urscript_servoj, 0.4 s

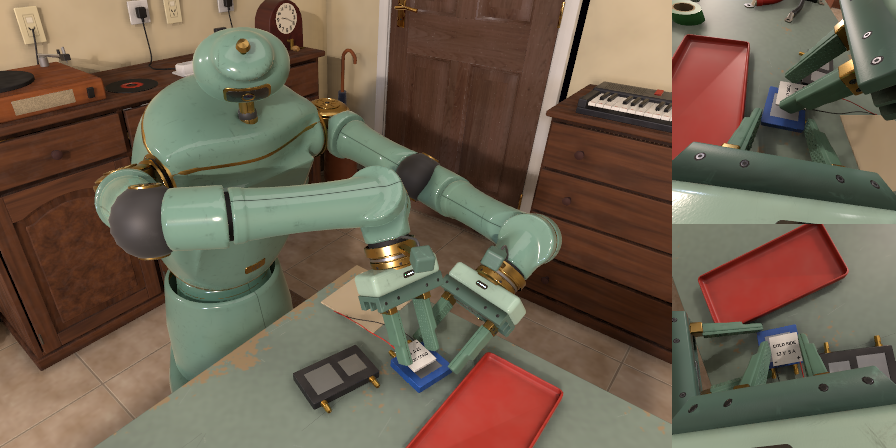R joints 138 20 -104 85 -129 96 44, 713 -134 43, 49 -12 -86, -16 -99 4, 39. L joints 110 -4 -53 25 -103 99 -105, 723 -93 20, -13 -81 -57, -99 16 -1, 60. Torso joints 49. Camera 980 -549 533, -61 60 -52, 70 71 0
servoj([2.4124, 0.3529, -1.8122, 1.4871, -2.2436, 1.6840, 0.7763]) # right
rq_move(164) # right
servoj([1.9176, -0.0722, -0.9333, 0.4336, -1.7896, 1.7256, -1.8395]) # left
rq_move(117) # left
set_torso([0.049])

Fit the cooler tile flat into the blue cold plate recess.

servoj([2.3983, 0.3376, -1.8119, 1.4690, -2.2515, 1.6727, 0.7838]) # right
rq_move(174) # right
servoj([1.9174, -0.0746, -0.9346, 0.4284, -1.7907, 1.7249, -1.8439]) # left
rq_move(128) # left
